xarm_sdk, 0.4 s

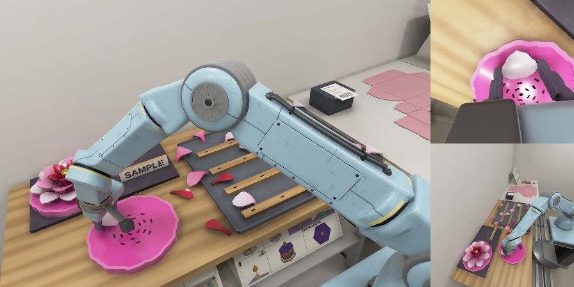R 551 462 42, 20 17 -96, 69 -72 2, 53. Base. Camera -27 386 615, 74 -32 -59, -45 -89 -8
arm.set_servo_cartesian([550.8, 461.8, 42.4, 179.0, -15.6, 44.2])
arm.set_gripper_position(620)
base.move(0.0, 0.0, 0.0)

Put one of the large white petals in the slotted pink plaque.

arm.set_servo_cartesian([550.3, 461.6, 42.8, 179.0, -15.6, 44.1])
arm.set_gripper_position(797)
base.move(0.0, 0.2, 0.0)
